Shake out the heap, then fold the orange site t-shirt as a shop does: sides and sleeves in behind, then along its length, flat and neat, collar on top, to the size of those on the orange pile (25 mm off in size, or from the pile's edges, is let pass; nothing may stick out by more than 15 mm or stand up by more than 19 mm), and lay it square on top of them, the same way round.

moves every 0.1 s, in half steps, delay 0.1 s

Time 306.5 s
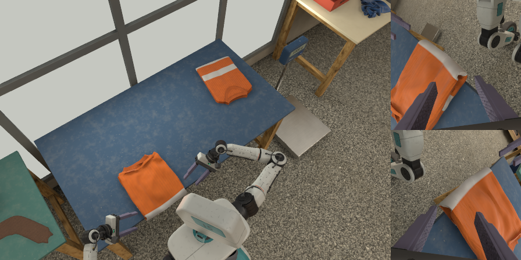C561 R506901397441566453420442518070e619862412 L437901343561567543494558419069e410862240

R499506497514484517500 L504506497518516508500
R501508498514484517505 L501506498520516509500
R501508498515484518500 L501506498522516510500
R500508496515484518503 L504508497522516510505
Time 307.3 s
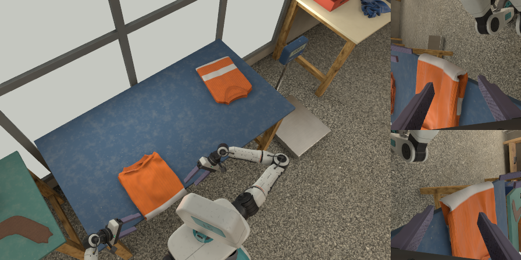C561 R506905396436561452439423483081e622862409 L439905343564561548467577446080e411861237

R502510497517484519500 L503510502521518512500
R501512494515482518500 L502510501521516512500
R499514493513486514500 L503512502517512507500
R495514493509492509500 L507514504511508504500
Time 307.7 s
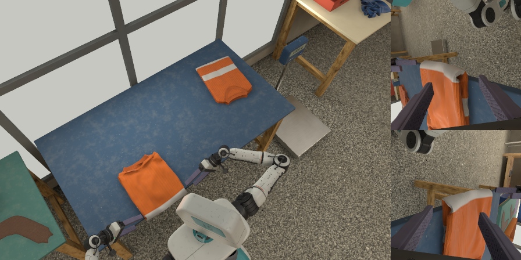C561 R506908395434558451452418468084e623862408 L439907343565558549456581462083e412862237

R488516489504496505500 L513518510505504503500
R481518485e483516509 L520520513
R476520482e480518512 L524518518
R474520481 L525518521500500500500
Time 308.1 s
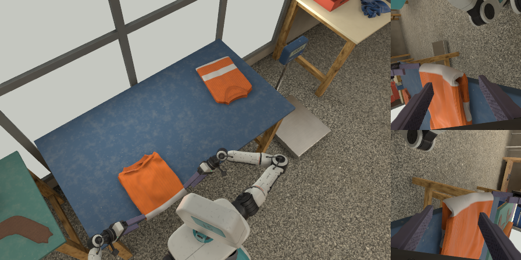C561 R503912391434557451454418465084e620866410 L443912346565558549454582465083e412866239

R475518484 L524520518
R478516486 L521518516
R483516486 L517516514
R485516487 L518514513
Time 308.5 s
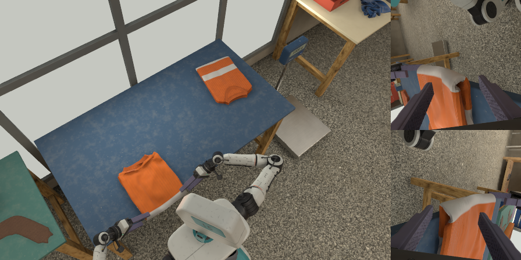C561 R498915388434557451454418465084e616870411 L448916349566557549454582465083e412872242

R484514488 L516512512
R485512489 L515512511
R487512490 L513512510
R489510491 L511510509
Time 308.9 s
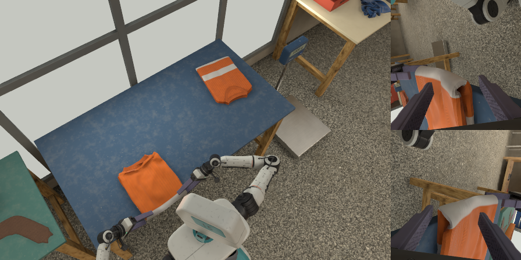C561 R494918385434557451454418465084e614874412 L452918352565558549454582465083e412875244

R491508492 L509508508
R491508495 L508508507e499502506
hold
L502502501
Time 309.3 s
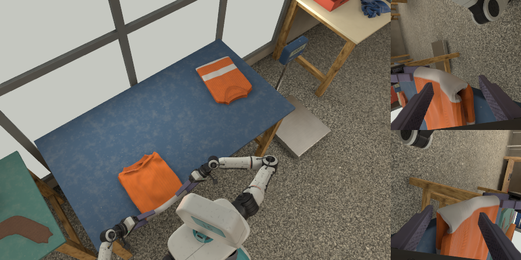C561 R492920384434557451454418466084e612875412 L453920353565558549454582465083e412876245

hold
hold
R501500498500496500488 L500498500500502500488
R501498498499494497476 L500498500500504500476
R500496500498494499500 L500496500500508500500
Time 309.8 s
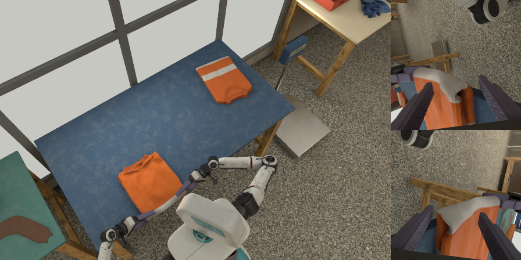C561 R493920384435557450455418465084e611876413 L453920353566558548454582466083e412877246

R501496498500492500465 L500496500500510500465
R501498498500490500500 L500496500500510500500
R500496500500488500489 L501498498500510500490
R500496500500488500500 L500498500500510500500
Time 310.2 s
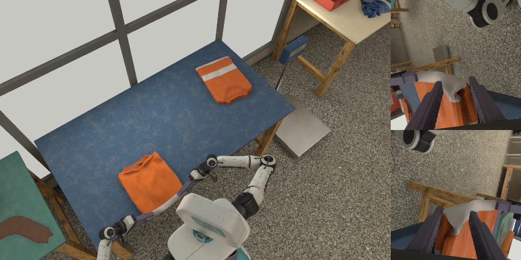C561 R493919384439557446457418462040e609877414 L453919353569557544451582469039e411879249

R500496500500490500490 L500498500500512500490
R500498500500492500500 L500498500500510500500
R499500502500494500500 L499500502
L499500502500502500500
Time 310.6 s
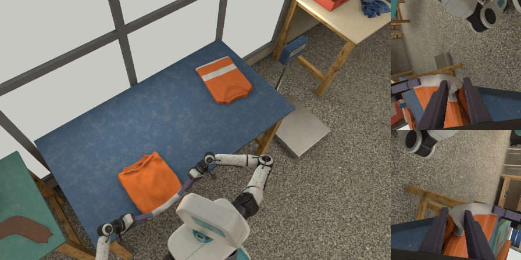C561 R493919384443558441460418459029e606878414 L453919353572557538449582473028e411881252

hold
L500500500
R500500500500500500490 L500500500500500500490
hold
hold
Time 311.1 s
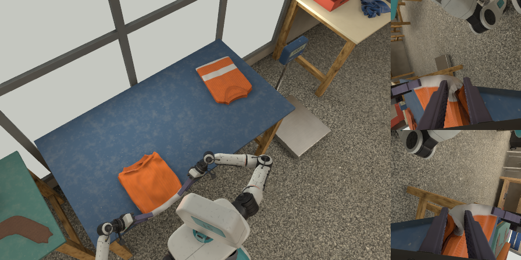C561 R493919384443557441460418459029e606878415 L453919353573557538449582473028e411881253

hold
R500500500500500500497
hold
R500500500500500500492 L500500500500500500491
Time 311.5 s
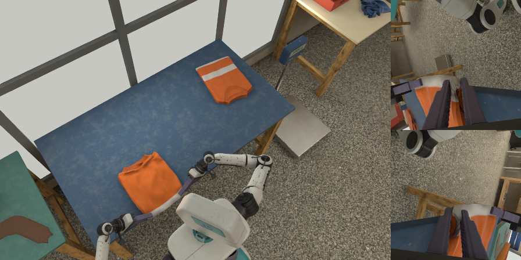C561 R493919384443557441460418459017e606878415 L453919353573557538449582473019e411881253

R500500500500500500492 L500500500500500500491
R500500500500500500495 L500500500500500500495
R500500500500500500495 L500500500500500500495
R500500500500500500495
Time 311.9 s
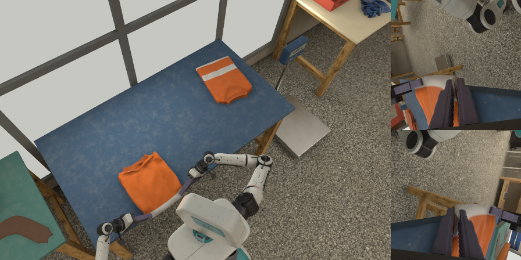C561 R493919384443557441460418459009e606878415 L453919353573557538449582473008e411881253

hold
hold
hold
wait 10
R500494500497502498500 L500494500497498496500
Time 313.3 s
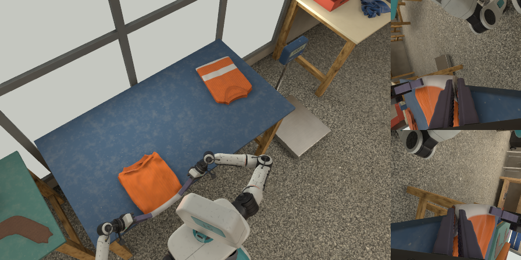C561 R493919384443557441460418459008e606878415 L453919353573557538449582473008e411881253

R500488500492504498500 L500488500497496494500
R500486500490506497500 L500484500495494493500
R500486500490506497500 L503484499493494492500
R500482500490506497500 L502482501494494490500
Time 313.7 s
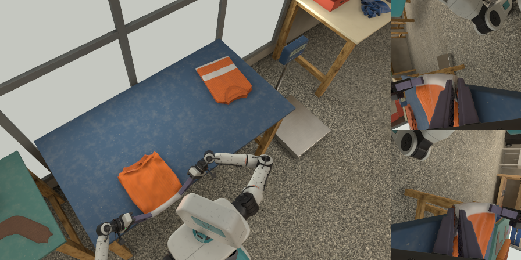C561 R493916384442555440457417466008e606878414 L453916353574555539455583468008e410880252

R500480500489506496500 L500480500492492489500
R500478500487508495500 L500480500492492489500
R502478501486508497500 L500478500493492487500
R500478500486508497500 L500476500493492487500
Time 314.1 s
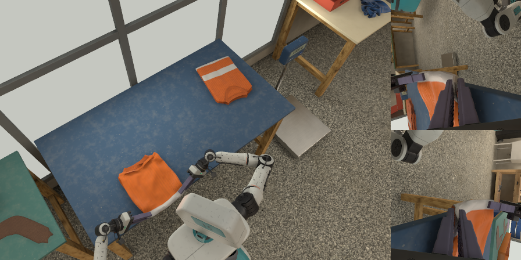C561 R493911384440551438453415476007e607877414 L453911353576551540464585461007e410879251

R500478500486508497500 L500474500491492488500
R500474500486508497500 L500474500491492488500
R500472500484510496500 L500474500492492486500
R499472502482510495500 L500472500492490486500
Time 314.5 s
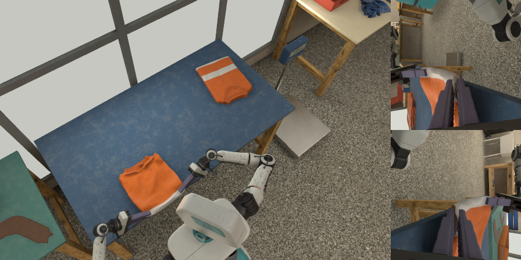C561 R493906384438546437449415489007e609875414 L453905353578546542475585454007e410878251

R499472502482510495500 L500470500490490485500
R499470502484510496500 L500470500490490485500
R498468499482510495500 L499468502491490483500
R498468499482510495500 L499466502491490483500
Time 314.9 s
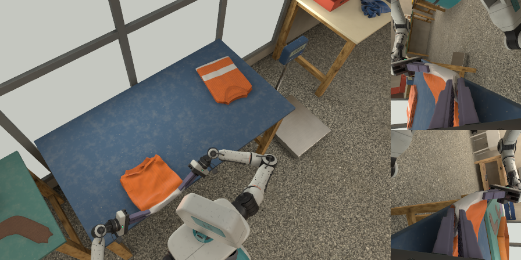C561 R493899384435540436445417504007e611874414 L453899353580540545488583446007e410876249

R499466502482510495500 L497466501491492483500
R498464503481508494500 L497464501490492485500
R496464503481506494500 L496464503488492484500
R495462504481506494500 L498462503489494482500
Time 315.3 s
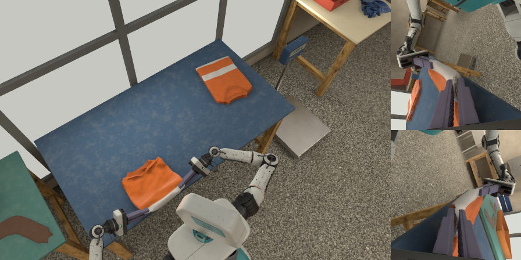C561 R492891385432534435442421519007e611872414 L453891354581535547502579439007e409874248

R496460507481506494500 L497460505489494482500
R496460507481508494500 L493458508489492482500
R494460506480508495500 L493458508489492482500
R493458508480506495500 L493458508489494482500e494490506
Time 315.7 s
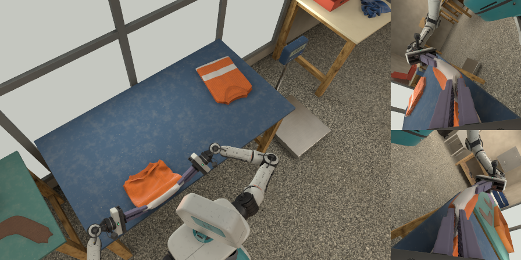C561 R491883386430527434440427533007e611871414 L452882355583528549515573433007e409873249

R494458510481506494500 L492458509489494482500
R494458510481508494500e500486504 L491458511489492482500
R492456509481508494500 L492456509489492482500
R492456509480508495500 L492456509489492482500
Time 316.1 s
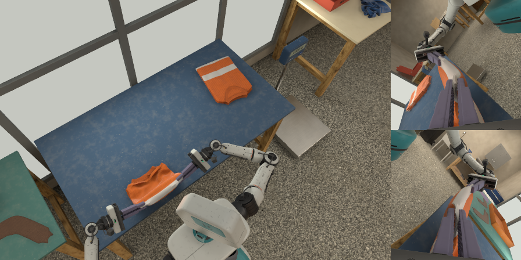C561 R490873388428521434439436546007e611869415 L450872357584521551527564428007e408871250

R494456510480508495500 L491456511490492481500
R494458510481506494500 L492456509490494481500
R493458508481506494500 L493456508489494482500
R493458508481506494500 L493458508488494484500
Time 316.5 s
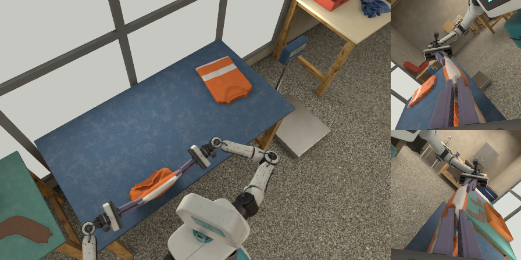C561 R488864390426514435439447558007e610868416 L448863359583514553539553425007e407870252

R496458507482506492500 L493460508487494486500
R495458509482506492500 L493458508488494484500
R495460509483506493500 L493458508488494484500
R494460506483504493500 L493460508489496487500
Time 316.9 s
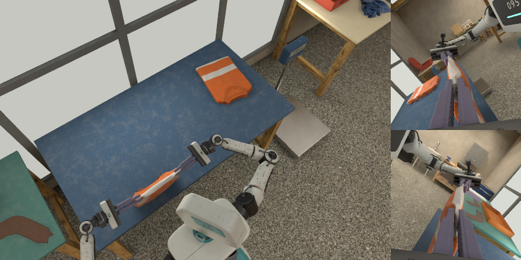C561 R487855392423510436438459567007e609866417 L447854361582510556548541422007e406868253

R494460506483504493500 L494460506489496487500
R495462509483506493500 L496460507490494485500
R496462507485506494500 L496462507490494485500
R497462505485504494500 L495464504489496487500
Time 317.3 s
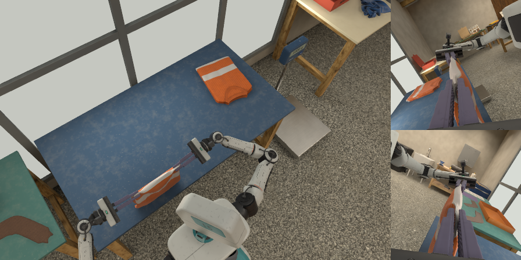C561 R486846393422507438439471574007e608864418 L446845363581507558554529421007e405867254

R497464505482504495500 L495464504489496487500
R498466503484504496500 L497466505491496488500
R499468502487504495500e501480503 L498468503491496488500
R496470503490504494500e501482503 L496468503492496489500e497484498
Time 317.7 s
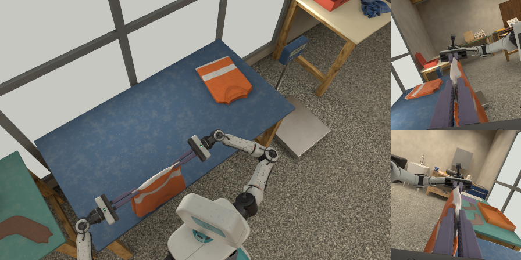C561 R486838394420503440440482578007e608861419 L445838364580504560558518421007e404865256

R498472503491504495500 L497470501495496493500
R499472502492504498500 L499474502497496494500
R499474502492504498500 L499476502495496493500
R499474502492504498500 L499474502494496494500
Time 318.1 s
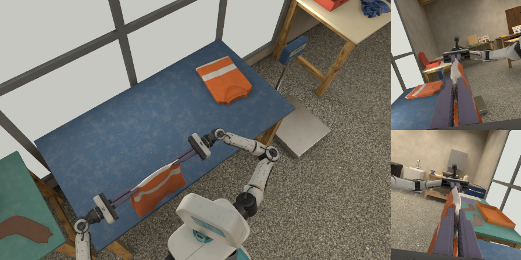C561 R485832395419502442442489581007e608859419 L445832364579502562561511422007e404862255

R499476502493504496500 L499476502496498495500
R499478502493502496500 L499478502497498494500
R499480502494502499500 L497480501497496494500
R499482502494504499500 L499480502496496495500
